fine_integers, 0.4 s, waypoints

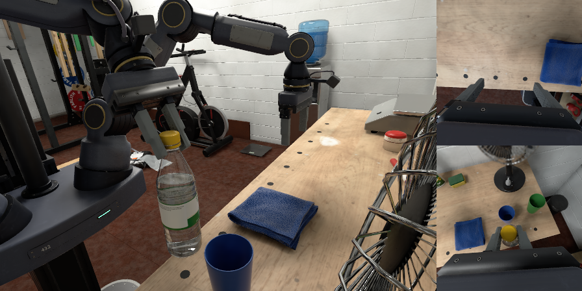R 481 58 1130, 56 -11 -82, -18 -98 1, 31. L 524 466 1019, 0 0 -100, -4 -100 0, 108. Camera 754 -178 1271, -57 73 -38, 81 59 -7
48124,5764,112981,29251,-2681,9166,3108,52378,46639,101909,-31384,612,31,10841

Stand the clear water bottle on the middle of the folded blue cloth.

47809,15894,113402,29873,171,9441,2720,52399,46709,101852,-31374,611,25,10841
